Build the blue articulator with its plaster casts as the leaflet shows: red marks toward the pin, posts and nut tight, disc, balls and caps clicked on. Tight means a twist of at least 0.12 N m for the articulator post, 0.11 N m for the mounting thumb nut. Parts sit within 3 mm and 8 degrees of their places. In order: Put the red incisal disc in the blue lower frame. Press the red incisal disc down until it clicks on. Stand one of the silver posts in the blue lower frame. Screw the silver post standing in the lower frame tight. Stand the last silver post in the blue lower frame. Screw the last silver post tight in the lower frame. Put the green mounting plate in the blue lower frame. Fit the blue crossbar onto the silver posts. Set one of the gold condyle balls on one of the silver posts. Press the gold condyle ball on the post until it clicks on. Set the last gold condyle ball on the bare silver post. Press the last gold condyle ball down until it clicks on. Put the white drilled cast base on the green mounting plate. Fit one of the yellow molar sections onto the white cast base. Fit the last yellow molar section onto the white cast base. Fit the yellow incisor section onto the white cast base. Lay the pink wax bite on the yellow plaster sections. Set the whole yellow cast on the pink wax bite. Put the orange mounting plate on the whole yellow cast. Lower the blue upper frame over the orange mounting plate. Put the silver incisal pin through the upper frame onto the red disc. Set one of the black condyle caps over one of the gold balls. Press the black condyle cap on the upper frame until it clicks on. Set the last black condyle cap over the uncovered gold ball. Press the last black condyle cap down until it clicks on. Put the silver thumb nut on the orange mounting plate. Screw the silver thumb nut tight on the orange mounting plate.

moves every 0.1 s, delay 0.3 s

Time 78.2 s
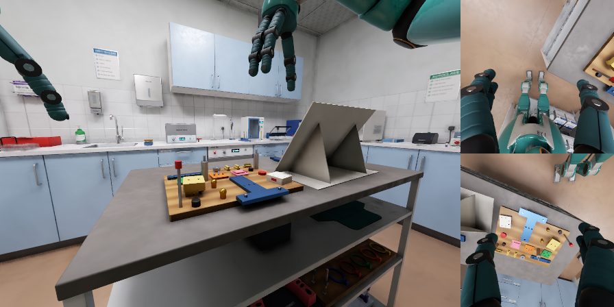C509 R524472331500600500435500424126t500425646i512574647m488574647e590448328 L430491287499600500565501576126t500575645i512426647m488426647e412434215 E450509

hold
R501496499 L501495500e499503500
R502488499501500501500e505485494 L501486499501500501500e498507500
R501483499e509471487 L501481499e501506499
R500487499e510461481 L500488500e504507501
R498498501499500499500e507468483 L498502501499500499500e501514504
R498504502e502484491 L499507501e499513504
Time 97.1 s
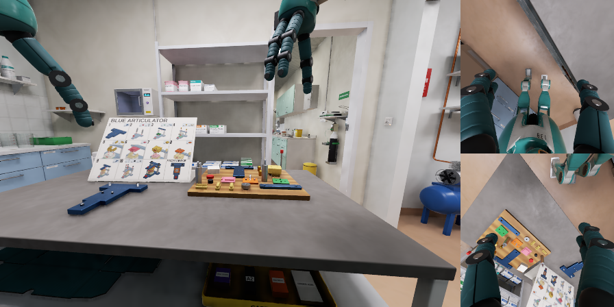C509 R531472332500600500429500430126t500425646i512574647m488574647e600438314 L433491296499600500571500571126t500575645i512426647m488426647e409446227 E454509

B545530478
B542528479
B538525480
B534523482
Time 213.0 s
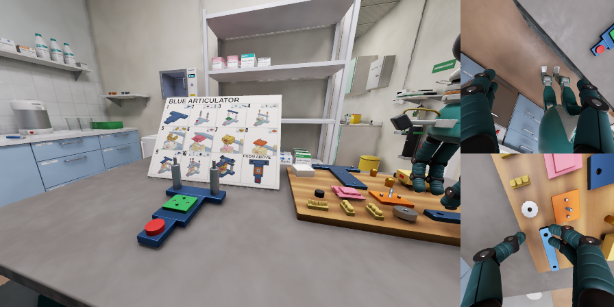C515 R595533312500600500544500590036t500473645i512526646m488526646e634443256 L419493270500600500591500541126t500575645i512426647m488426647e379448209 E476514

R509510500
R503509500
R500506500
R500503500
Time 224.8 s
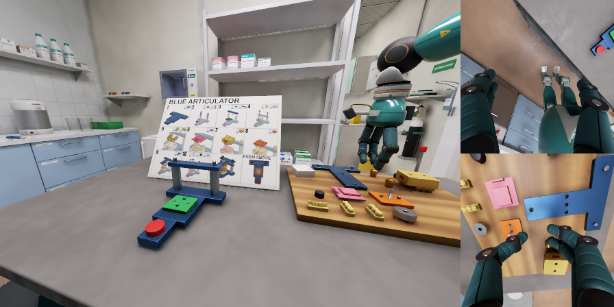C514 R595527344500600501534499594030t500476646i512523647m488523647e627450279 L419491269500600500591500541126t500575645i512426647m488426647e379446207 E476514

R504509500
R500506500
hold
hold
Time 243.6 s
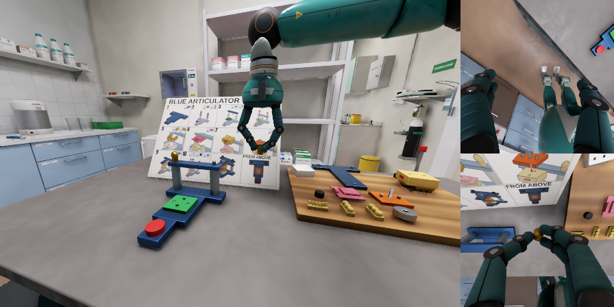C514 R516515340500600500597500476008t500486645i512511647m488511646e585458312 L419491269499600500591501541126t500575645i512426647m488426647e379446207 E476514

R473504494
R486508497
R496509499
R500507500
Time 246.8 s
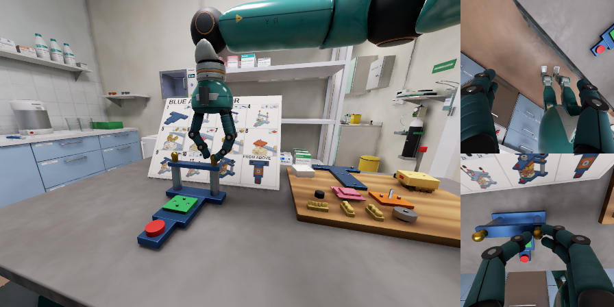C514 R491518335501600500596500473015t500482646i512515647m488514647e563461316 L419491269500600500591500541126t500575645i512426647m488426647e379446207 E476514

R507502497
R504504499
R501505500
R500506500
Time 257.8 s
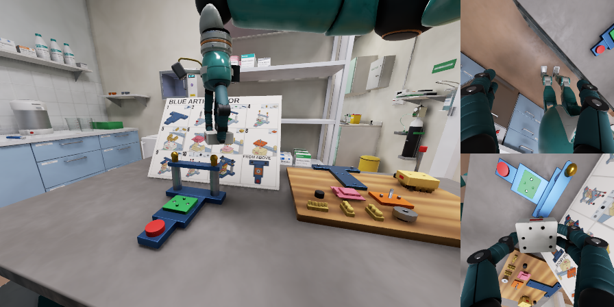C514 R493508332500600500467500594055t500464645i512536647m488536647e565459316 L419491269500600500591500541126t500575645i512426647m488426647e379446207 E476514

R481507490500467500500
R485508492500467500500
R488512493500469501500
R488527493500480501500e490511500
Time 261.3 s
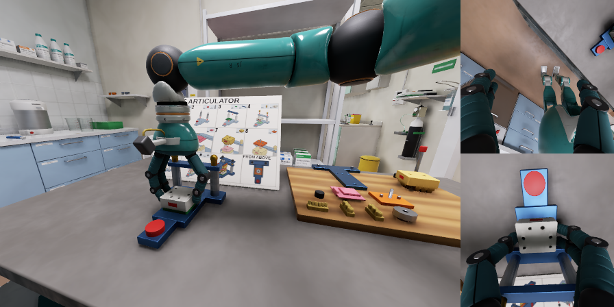C514 R474538323500600500404500527057t500462645i512536647m488536647e549476316 L419491269500600500591500541126t500575645i512426647m488426647e379446207 E476514

R500492500t500497500
R500488500
R500488500
R500490500500499500500
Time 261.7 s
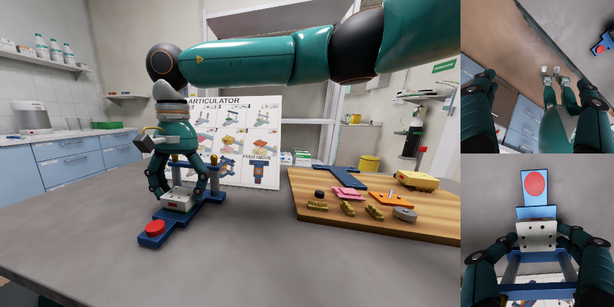C514 R475537322500600500404500527065t500458645i512540647m488540647e549475316 L419491269500600500591500541126t500575645i512426647m488426647e379446207 E476514

hold
hold
R500500500
hold
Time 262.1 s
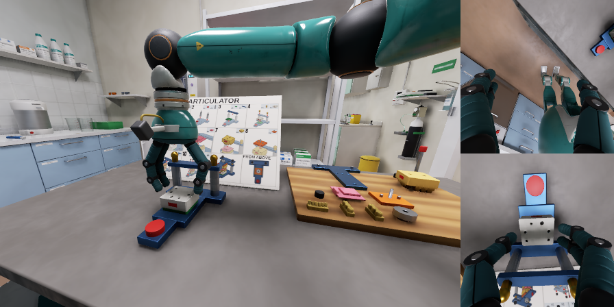C514 R474533322500600500404500527066t500458645i512541647m488541647e549473316 L419491269500600500591500541126t500575645i512426647m488426647e379446207 E476514

R500498500t500504500i500496500m500496500
R500491500t500512500i500488500m500488500
R502482500t500512500i500488500m500488500
R508468500t500512500i500488500m500488500
R515459499500502500500t500512500i500488500m500487500
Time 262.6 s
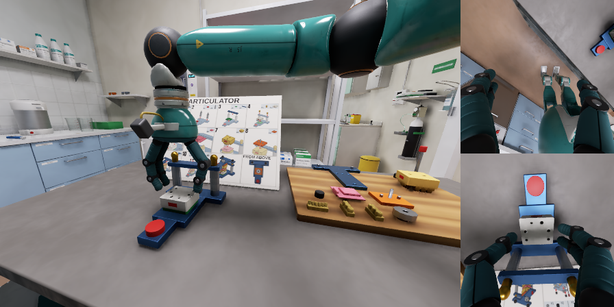C514 R474532322500600500404500527062t500460645i512539647m488539647e549472316 L419491269500600500591500541126t500575645i512426647m488426647e379446207 E476514

R520467498500509500500t500502500i500498500m500498500
R521481498500517500500t500506499i500495499m500495499
R520491499499524499500t500502500i500498500m500499500
R518495499499529500500t500505499i500496499m500495499
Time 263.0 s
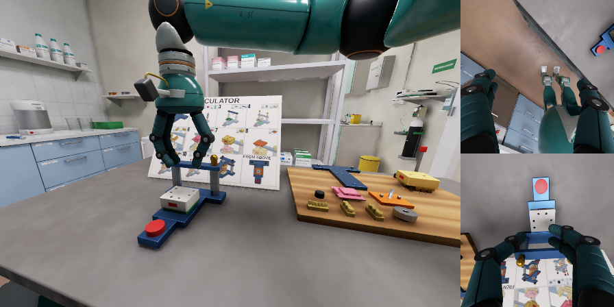C514 R479517322499600501405499530032t500475646i512524647m488524647e553466316 L419491269500600500591500541126t500575645i512426647m488426647e379446207 E476514

R519499499500531500500t500502500i500498500m500497500
R521501499500532499500t500502500i500498500
R524503498499532499500t500506499i500495499m500496499
R527505498499532500500t500501500i500499500m500499500
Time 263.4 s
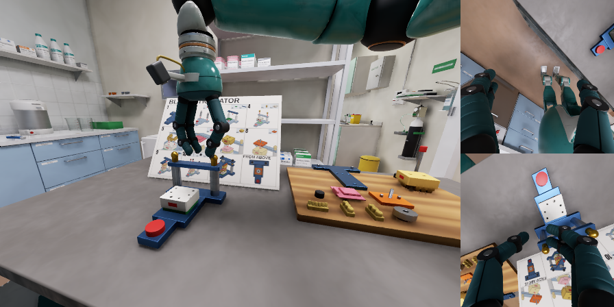C514 R488513322499600500423499564026t500479645i512522646m488521646e562462316 L419491269500600500591500541126t500575645i512426647m488426647e379446207 E476514

R529507499500531500500t500504499i500497499m500496499
R530508498500531500500t500497501i500500501m500501501
R529507498499532500500e529496493
R529507498499532499500t500497501i500501501
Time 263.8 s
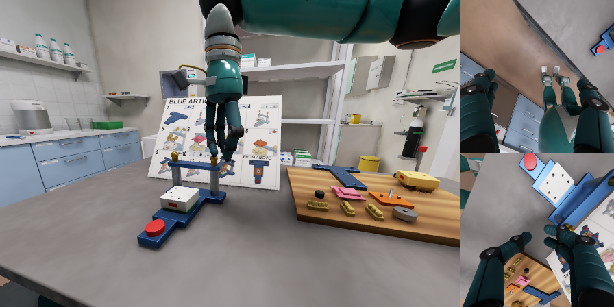C514 R499515321500600500462500593019t500482645i512519646m488518646e572462316 L419491269500600500591500541126t500575645i512426647m488426647e379446207 E476514

R529507498500531499500
R530508498500531500500
R530508498499532500500
R529507498499532500500
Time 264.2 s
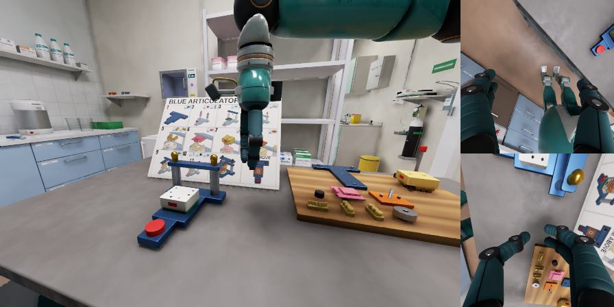C514 R512518320500600500510500600022t500480645i512519647m488519647e585461313 L419491269500600500591500541126t500575645i512426647m488426647e379446207 E476514

R529507498500531499500
R529507498500531499500
R529507498500532500500
R530507498500532500500
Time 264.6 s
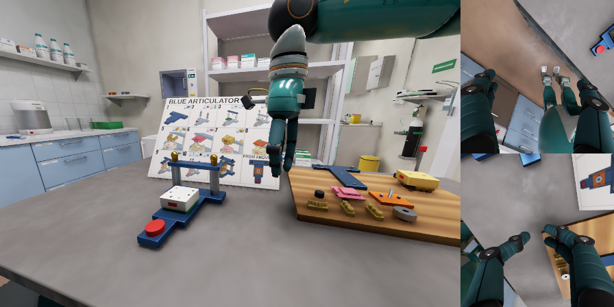C514 R525522320500600500555500583022t500480645i512519647m488519647e598460308 L419491269500600500591500541126t500575645i512426647m488426647e379446207 E476514

R530507498500531499500
R529507499500531499500
R529508498500531500500
R529508498500531500500
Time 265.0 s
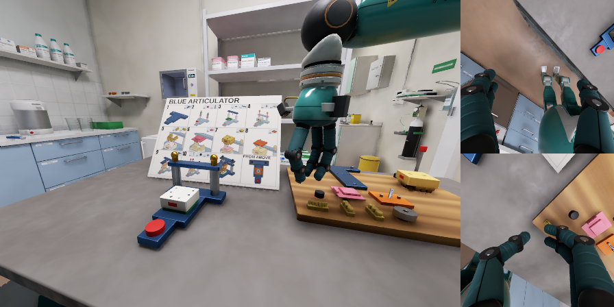C514 R539525319500600501588500548022t500480645i512519647m488519647e609459300 L419491269500600500591500541126t500575645i512426647m488426647e379446207 E476514

R527507498500532500500
R524507499500530500500
R518510499500521499500
R512512499500511500500
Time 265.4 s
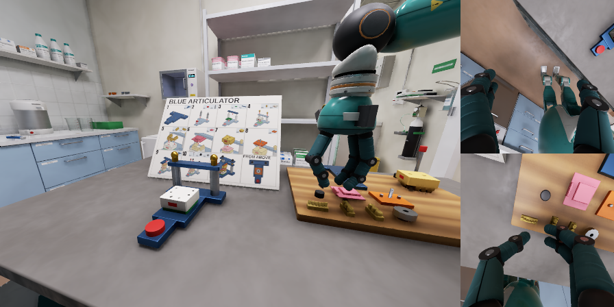C514 R552528318500600501600500501022t500480645i512519647m488519647e619456291 L419491269500600500591500541126t500575645i512426647m488426647e379446207 E476514

R507511500500505500500
R503509500
R500506500
R499503500
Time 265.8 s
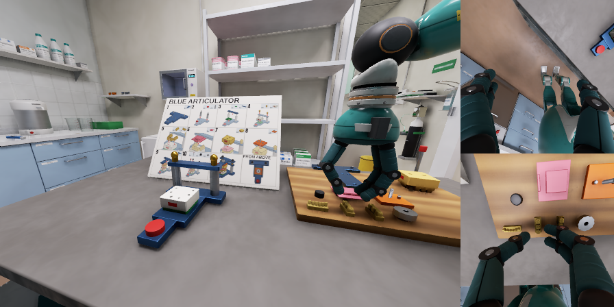C514 R559533318500600501596500474022t500480645i512519647m488519647e623454285 L419491269500600500591500541126t500575645i512426647m488426647e379446207 E476514

hold
hold
hold
hold
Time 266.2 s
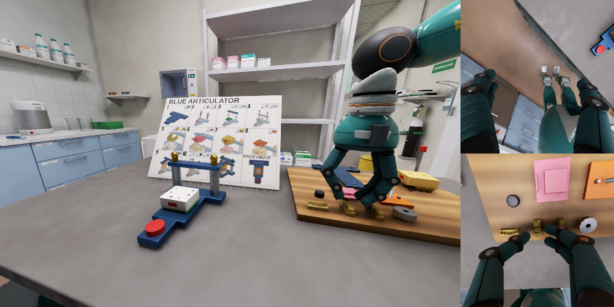C514 R559535318501600501596499473022t500480645i512519647m488519647e623455286 L419491269500600500591500541126t500575645i512426647m488426647e379446207 E476514

hold
R501506501t500502499i500498499m500498499
R501512502t500505498i500496498m500495498
R501512501t500502500i500498500m500498500e497501504
R500508500t500504499i500497499m500497499
R500504501t500507498i500494499m500494499
R500504500499500500500t500498501i500501501m500501501
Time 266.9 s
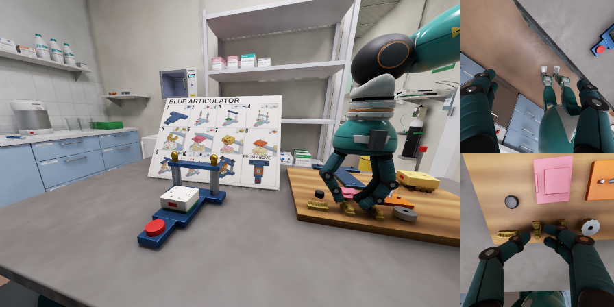C514 R560538318501600501596499473018t500482645i512517646m488517646e623456286 L419491269500600500591500541126t500575645i512426647m488426647e379446207 E476514

R500501500m500503501
hold
hold
hold
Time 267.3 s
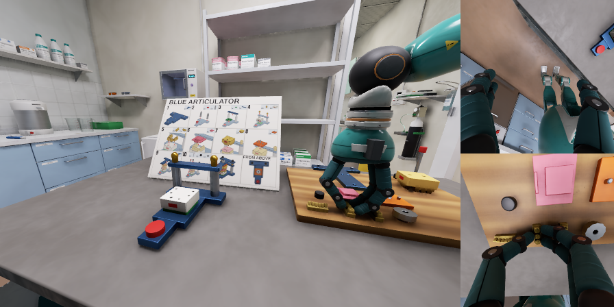C514 R560541318501600500596499473010t500486644i512514645m488513646e622456287 L419492269500600500591500541126t500575645i512426647m488426647e379446207 E476514

Rt500505500i500495500m500495500
Rm500495500
Rt500505500i500495500m500495500
Rt500505500i500495500m500495500
Rt500500501i500494500m500495500
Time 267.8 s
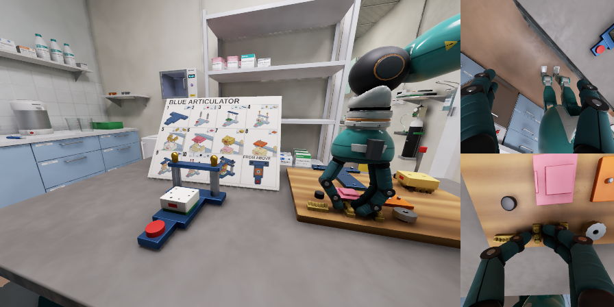C514 R560541318501600500596499473016t500483645i512516647m488516647e622456287 L419492269500600500591500541126t500575645i512426647m488426647e379446207 E476514

Rt500502499i500498499m500499499
Rt500505497i500497498m500497498
Rt500508496i500496497m500496498
Rt500507497
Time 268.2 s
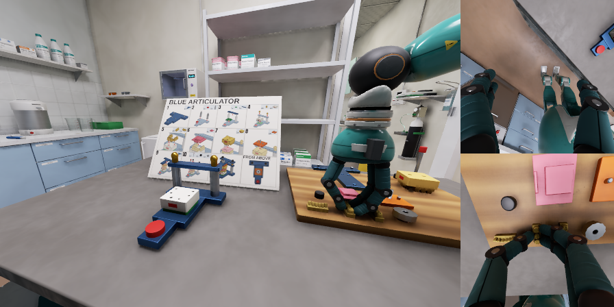C514 R560541318501600500596499473008t500486646i512511648m488511647e622456287 L419492269500600500591500541126t500575645i512426647m488426647e379446207 E476514

Ri500495498
Rm500495498
hold
hold
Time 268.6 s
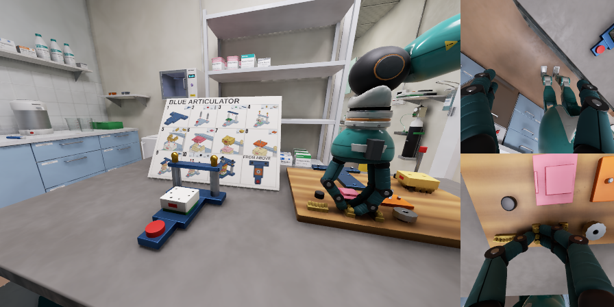C514 R560541318501600500596499473006t500488645i512511646m488511646e622456287 L419492269500600500591500541126t500575645i512426647m488426647e379446207 E476514

R500497500
R500492500
R499484500
R495476500
R482470502
R468470504
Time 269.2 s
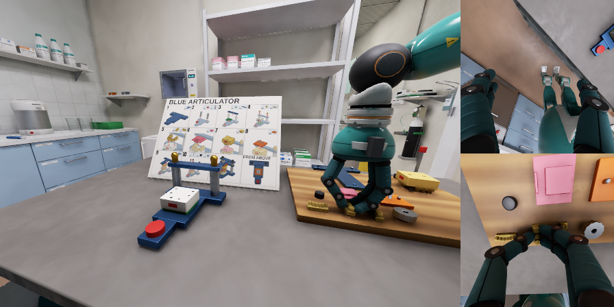C514 R560539318501600500596499473006t500488645i512511646m488511646e623456287 L419492269500600500591500541126t500575645i512426647m488426647e379446207 E476514

R457478505
R451486504
R448490505
R448491505e456507532
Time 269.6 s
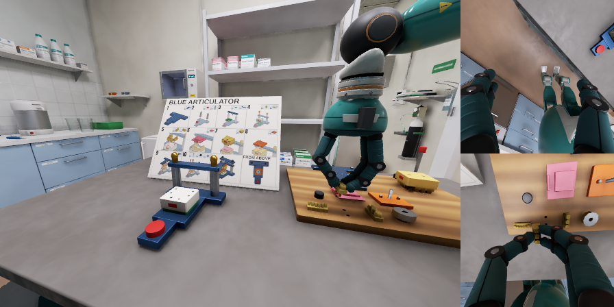C514 R552527319500600500596500473006t500488645i512511646m488511646e619455290 L419492269499600500591500541126t500575645i512426647m488426647e379446207 E476514

R448492504e454504528
R448492504e453504524
R447490505e452502519
R448491505
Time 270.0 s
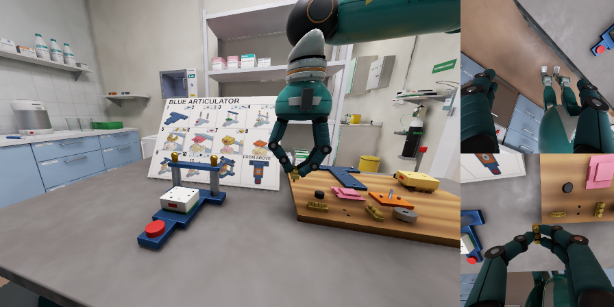C514 R529522321501600500596500473006t500488645i512511646m488511646e602459305 L419492269499600500591501541126t500575645i512426647m488426647e379446207 E476514

R448492505500500499500
R448493505
R447492505501500499500
R448495505501500499500
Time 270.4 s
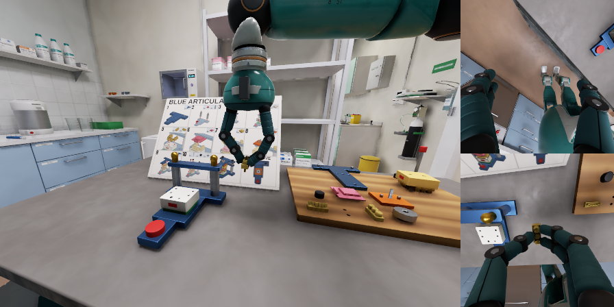C514 R506517323500600500596500473006t500488645i512511646m488511646e580460314 L419491269499600500591500541126t500575645i512426647m488426647e379446207 E476514

R452507504
R458520504500500499500
R473527503
R488527501
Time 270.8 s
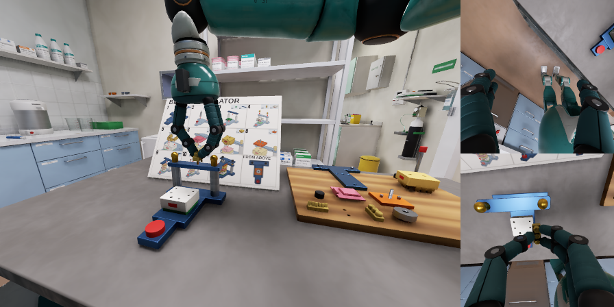C514 R482515325503600500596497473006t500488645i512511646m488511646e555460316 L419491269499600500591500541126t500575645i512426647m488426647e379446207 E476514

R498521501
R500512500501500501500
R500506500
R500503500
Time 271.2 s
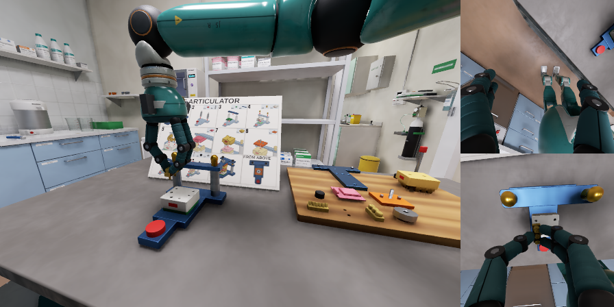C514 R470525326505600499596495473006t500488645i512511646m488511646e541466314 L419492269500600500591500541126t500575645i512426647m488426647e379446207 E476514

R500501500
hold
hold
hold
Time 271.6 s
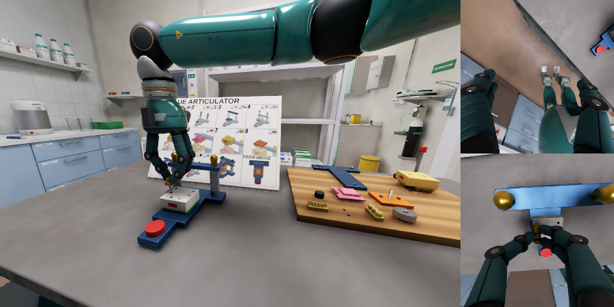C514 R470529326504600500596496473006t500488645i512511646m488511646e541468314 L419491269500600500591500541126t500575645i512426647m488426647e379446207 E476514

hold
R500501500500501500500
R501503500499502500500
R502504500
R501504500
R500503500
R500503500
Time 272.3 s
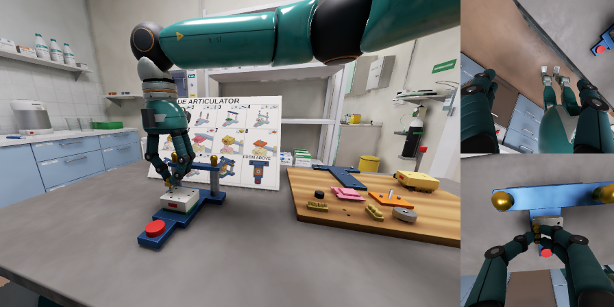C514 R470529326504600499596496472006t500488645i512511646m488511646e541468314 L419491269500600500591500541126t500575645i512426647m488426647e379446207 E476514

R500502500
R500502500
R500503500
R500505500
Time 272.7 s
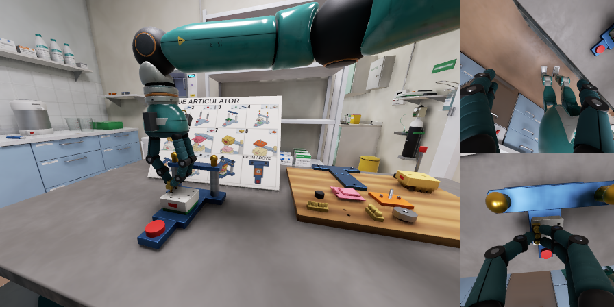C514 R470531326504600499596496471006t500488645i512511646m488511646e542469314 L419491269500600500591500541126t500575645i512426647m488426647e379446207 E476514

R500505500
R500503500
R500502500
hold
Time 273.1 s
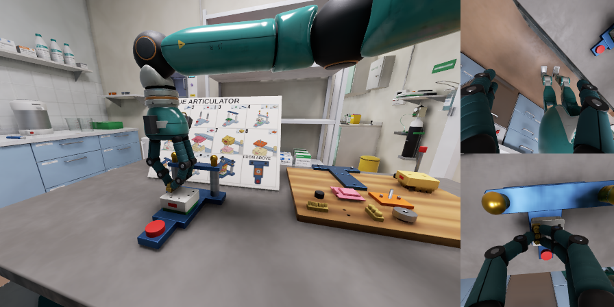C514 R470532326504600499596496471006t500488645i512511646m488511646e542470314 L419491269500600500591500541126t500575645i512426647m488426647e379446207 E476514

hold
Rt500505499i500496499
Rt500502499i500498499m500498499
R500500500500501500500t500499500i500501500m500501500
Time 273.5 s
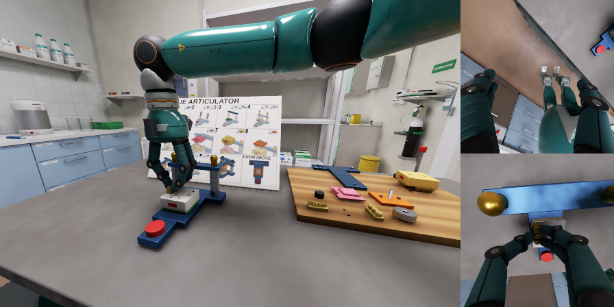C514 R470533326504600499596496471006t500488645i512511646m488511646e542470314 L419491269500600500591500541126t500575645i512426647m488426647e379446207 E476514

Rt500498500i500502500m500502500
R500498500t500497500i500503500m500503500
R500496500t500496500i500504500m500504500
R500491500t500495500i500506500m500506500
R503485500500499500500
R513474498
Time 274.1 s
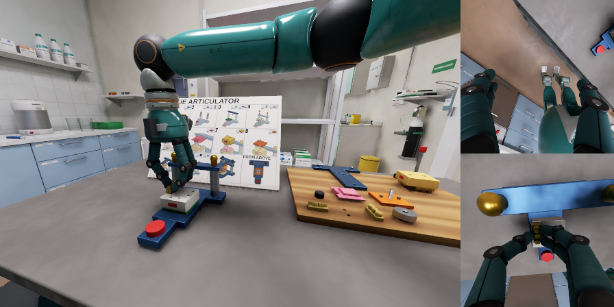C514 R470533326504600499595496471010t500485645i512513646m488513646e542470314 L419492269500600500591500541126t500575645i512426647m488426647e379446207 E476514

R524467497t500499500
R537477496t500499500
R547493495500500501500
R550503495
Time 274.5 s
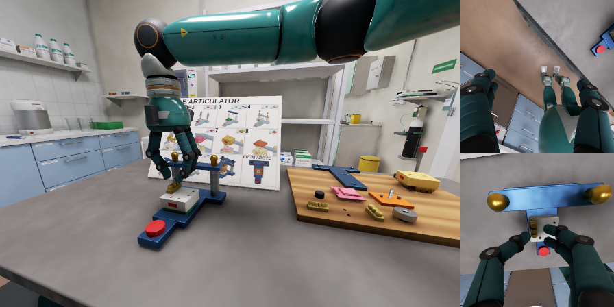C514 R473526325504600499596496471021t500481645i512518646m488518646e545466315 L419492269500600500591500541126t500575645i512426647m488426647e379446207 E476514

R550505494500499501500
R550506494499499501500e552496493
R550506494499500501500
R550506494500500501500
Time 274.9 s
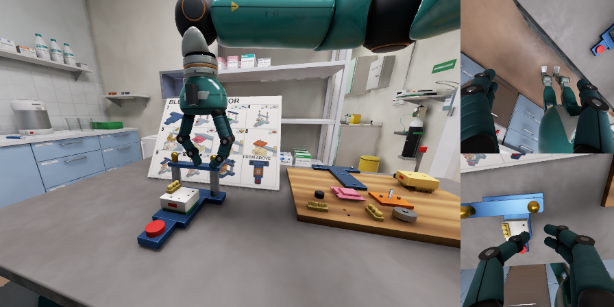C514 R491520324502600500596498471022t500480645i512519646m488519646e565463316 L419492269500600500591500541126t500575645i512426647m488426647e379446207 E476514

R550507495
R549507495
R549507494
R549506494
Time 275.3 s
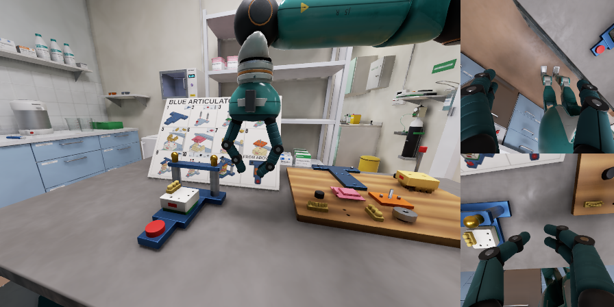C514 R514523321500600500596500472022t500480645i512519646m488519646e588462312 L419491269500600500591500541126t500575645i512426647m488426647e379446207 E476514

R550506495500499500500
R549506495
R549506495
R549506495
